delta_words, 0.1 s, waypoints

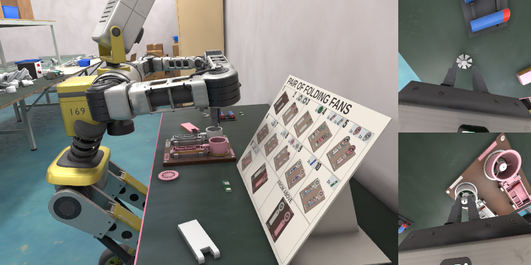R 43 317 1016, 0 100 0, -44 0 -90, 15. L 3 366 1388, 0 100 0, -44 0 -90, 32. Base. Camera 1155, -2 33 94, 100 5 0

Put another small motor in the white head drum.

R left 8 down 4 away 1 tipaway 0 close 6 L near 1 tipaway 0 B500500500
